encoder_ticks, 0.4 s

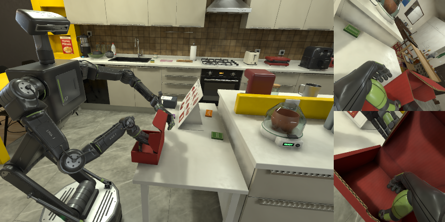R joints 36 15 -58 96 11 -77 50, 487 -5 757, 1 1 -100, 98 19 1, 58, tips 15 5 125, 21 79 126, 4 78 125, -12 77 121, -27 80 109. L joints 71 45 -102 74 7 27 159, 567 108 875, -14 -97 -21, -96 9 25, 61, tips 16 -2 124, 21 -78 126, 5 -78 125, -13 -79 122, -27 -81 109. Torso joints 394. Base. Camera 630 -802 1394, -5 90 -43, 100 7 2
2453,2222,1384,3144,2168,1177,2611,58,15,5,125,21,79,126,4,78,125,-12,77,121,-27,80,109,2853,2560,887,2893,2129,2358,3853,61,16,-2,124,21,-78,126,5,-78,125,-13,-79,122,-27,-81,109,394,0,0,2048

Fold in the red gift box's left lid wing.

2442,2224,1375,3129,2161,1187,2613,56,14,9,125,21,78,126,4,81,126,-12,78,121,-27,80,109,2860,2598,874,2826,2121,2463,3861,55,15,-11,124,21,-81,126,4,-81,125,-13,-81,122,-28,-83,109,394,0,0,2048
